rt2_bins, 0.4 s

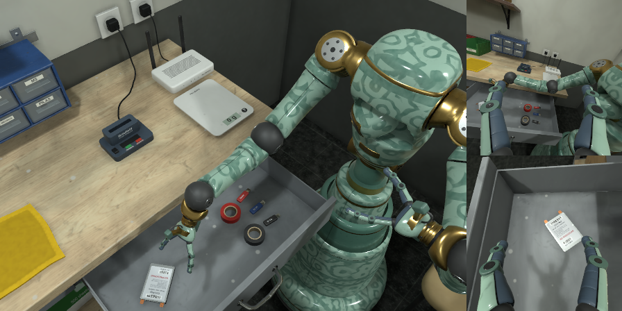R 596 -166 149, 61 12 -79, 11 -99 -7, 83, tips 0 -48 96, 0 48 97. L 364 116 492, -4 -100 -7, -98 2 21, 83, tips 0 50 96, 0 -49 97. Camera 776 216 1021, -44 -46 -77, -72 69 0

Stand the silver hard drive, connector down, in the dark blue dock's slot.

0 128 128 108 128 128 128 0 128 128 128 128 128 128 129 128 108 128 128 128 0 128 128 128 128 128 128
